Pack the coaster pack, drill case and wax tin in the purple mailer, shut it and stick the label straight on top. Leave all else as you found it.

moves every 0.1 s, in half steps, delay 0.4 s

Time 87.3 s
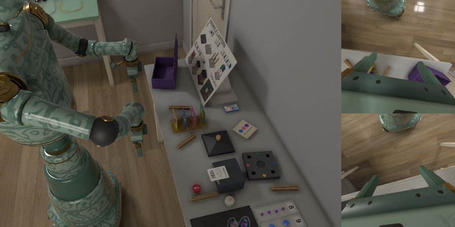C548 R447772452500600500487500599110e434676394 L438753535499600500488499599110e374714564

hold
R498498500
R496498502502502502500
R490498507504506506500
R485496511507512508500e502496500
R481492515509516511500e502492500 L498498500
R475490522511520515500e502492498
R472488526513524517500e502494496
R468482532515530521500e502492494
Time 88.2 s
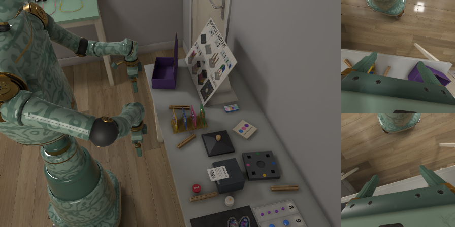C548 R445772453497600502490497599110e434675393 L438754535499600500488499599110e374714564

R468476536518534525500e501490492
R467470542520540527500e501490490
R467464546520544531500e501490490
R473458550520548533500e501488490
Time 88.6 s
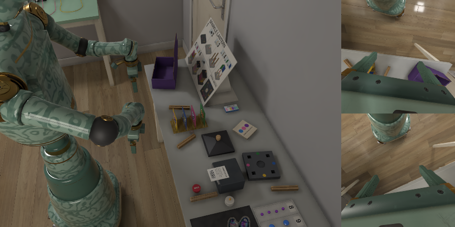C548 R441770457488599511505490599110e435674393 L438754535499600500488499599110e374714564

R479452553520554537500e499490488
R486446555519560541500e499488488
R496442554519564543500e501486488
R506438554517566545500e501488488
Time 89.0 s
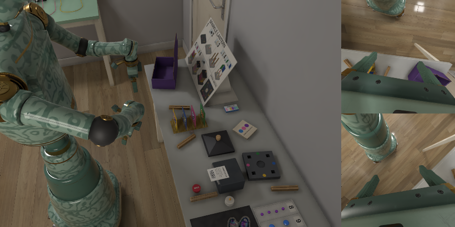C548 R433763468473591533542480589110e435671391 L438753535499600500488499599110e374714564

R517436551517570549500e499488486
R529436546515572551500e499488486
R543438539513574553500e499488486
R550444531510576555500e499486486
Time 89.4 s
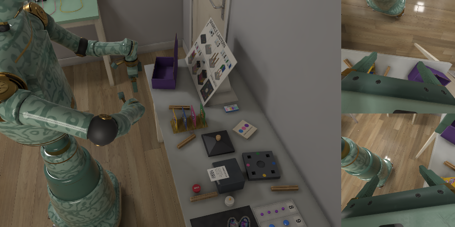C548 R431751480469575558582490557110e435668389 L438754535499600500488499599110e374714564

R559452518508578558500e499486486
R563462506508580560500e499484486
R564474494504580560500e497488486
R565484482502578560500e497488484
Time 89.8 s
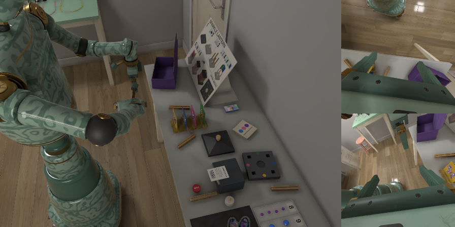C548 R439737489482558579597523505110e435664387 L438753535499600500488499599110e374714564

R558492474502576560500e497488486
R550504463498576560500e497488486
R539512455496574560500e497486486
R529520450494570559500e497488488
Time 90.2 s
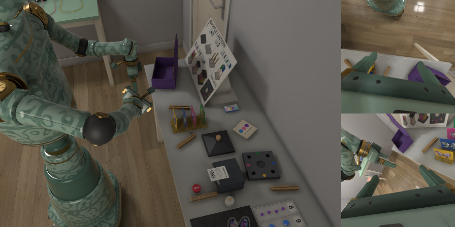C548 R453730490508553585564562455110e435661384 L438753535499600501488499599110e374714564

R517524447492566557500
R502524444492564555500
R492524442489560553500e497486488
R482524445487556551500e497488490
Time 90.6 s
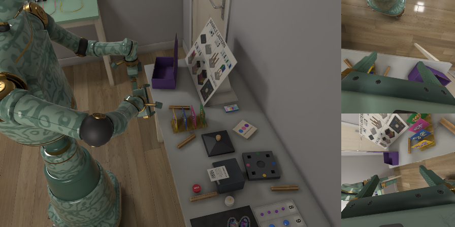C548 R464731481527563573498576435110e434658381 L438753535499600501488499599110e374714564

R475520450487552547500e497490492
R467516452487546543500
R463514456489540541500
R461512462488536537500e500488498
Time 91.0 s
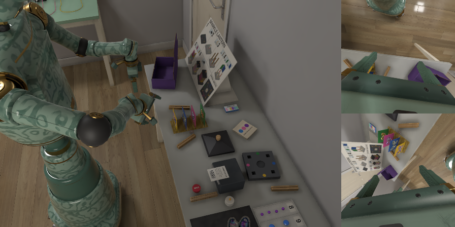C548 R464737469528579554440559446110e434655378 L438754535499600500488499599110e374714564

R462508466488532533500e498496494
R464504472488528529500e498498494
R467500478490522525500e500494500
R471500482491518521500
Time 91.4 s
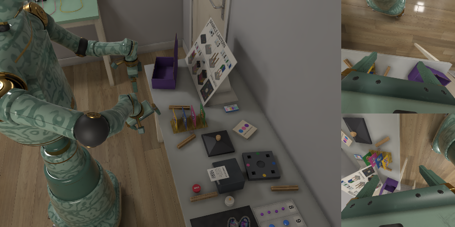C548 R457740459518590540412533466110e433653377 L438753535499600501488499599110e374714564

R477500485493514516500
R483498489495510512500
R490498495
R496500498500502502500
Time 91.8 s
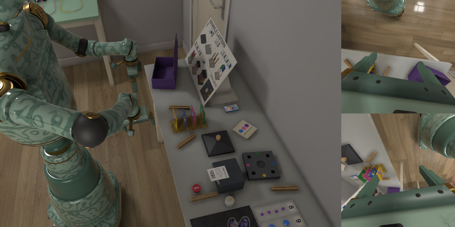C548 R449741453504596529401508486110e433652376 L438754535499600500488499599110e374714564

hold
hold
R500498500
B501499499
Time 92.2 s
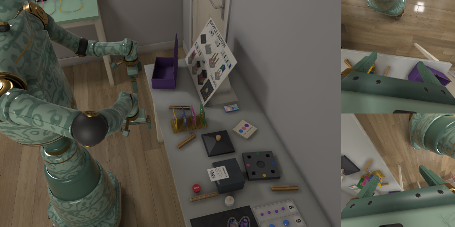C548 R446741451498597526400500492110e433651376 L438753535499600501488499599110e374714564

B503498498
B506497497
B509496495
B512494494
B515493492
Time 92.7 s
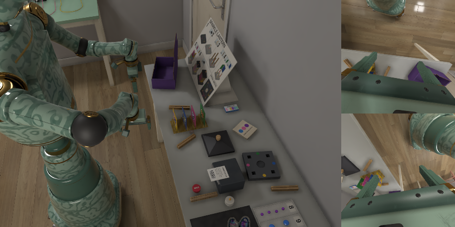C548 R446741450498597526400500493110e433651375 L438753535499600500488499599110e374714563

B517492491
B519490490
B521489489
B523488487
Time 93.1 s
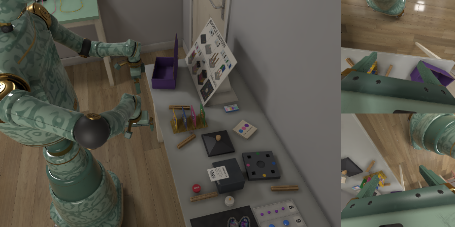C548 R450741448499597526400500494110e436651373 L443753532499600500489499599110e379714562

B524488486
B526487486
B527486485
B528485485
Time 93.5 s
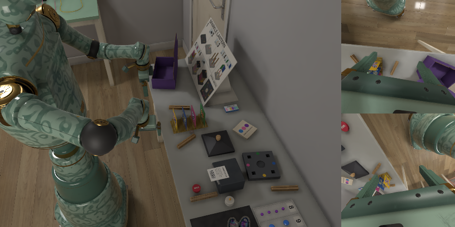C548 R459741440500597526400500498110e443651365 L455753525499600501493499600110e395714556

B529485484
B530485484
B530485484
B530485484
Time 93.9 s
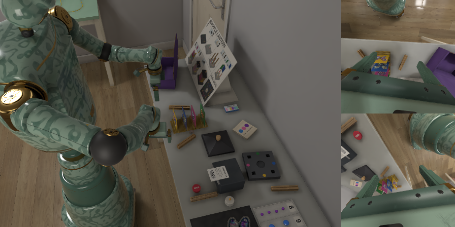C548 R469741432501597526400500502110e449651358 L468753517499600501496499600110e407714551

B530485484
B529485484
B528485485
B527486485
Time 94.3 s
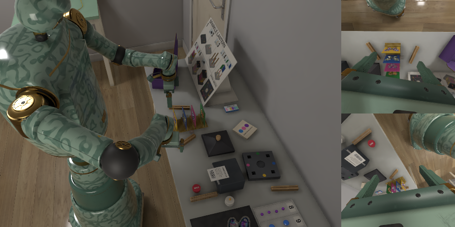C548 R481741421502597526400500506110e457651348 L484753505499600501501499600110e425714543

B526487486
B524488487
B522489488
B520490489
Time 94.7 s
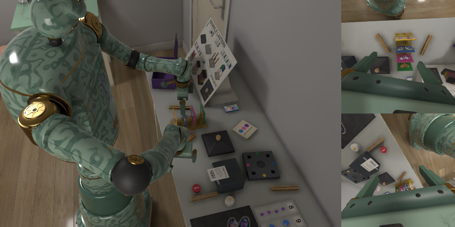C548 R493741408503597526401500512110e467651336 L501753492499600501507499600110e446714531

B518491490
B516492491
B514493493
B511494494
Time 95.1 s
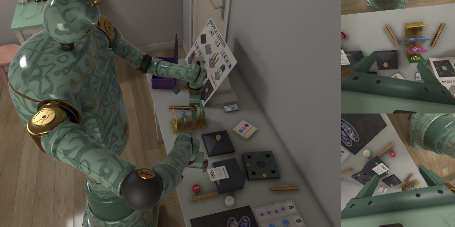C548 R501741399504597526401500515110e471651329 L512754483499600501510499599110e456714526

B508496495
B505498497
B502499499
hold
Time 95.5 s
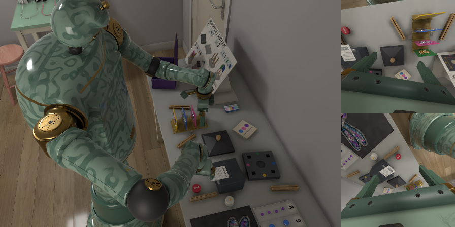C548 R507741392505597526402500518110e475651322 L521754475499600501513499599110e467714519

hold
hold
hold
R500500502500500500460 L512498505500504498500
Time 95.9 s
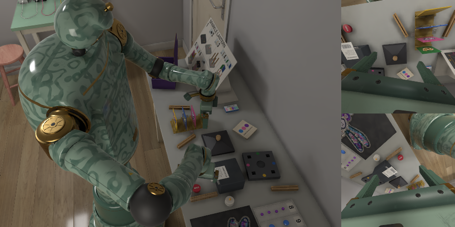C548 R508741390505597526402500519110e476651321 L523754473499600501514499599110e468714518

R498502506500500500460 L527496512498510496500
R499502512500500500468 L547492519496518494500
R501504516 L568490528495524490500
R501506522 L580488533495528488500
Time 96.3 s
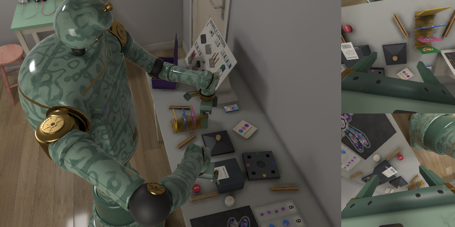C548 R508741390505597526402500519110e476651321 L523753473499600501514499599110e468714518

R500508528 L584488535495530486500
R500510532 L584486533493530486500
R500512536 L584486533493530486500
R500510534 L586486534493530486500
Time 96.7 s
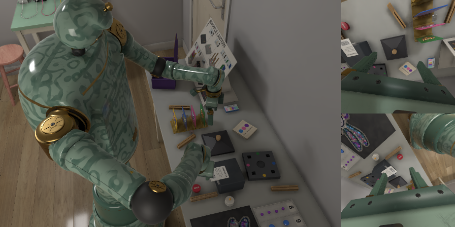C548 R508742393505597526402500519061e478652324 L535752478504600497529501596110e473711517

R500508530 L584486535495530486500
R500506524 L580486531495528486500
R499506518 L574488527495526486500
R499504512 L555490520495520490500
